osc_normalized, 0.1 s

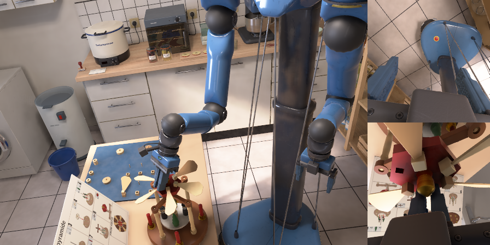R 581 -149 253, 44 -8 -90, 19 98 0, 12. L 220 235 175, 0 0 -100, 0 -100 0, 94. Base. Camera 1005 470 1008, -56 -60 -57, -65 75 -14

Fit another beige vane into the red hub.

[0.000, -0.002, 0.000, 0.000, 0.000, 0.000, 0.54, 0.000, 0.000, 0.000, 0.000, 0.000, 0.000, -1.00, 0.000, 0.000, 0.000]
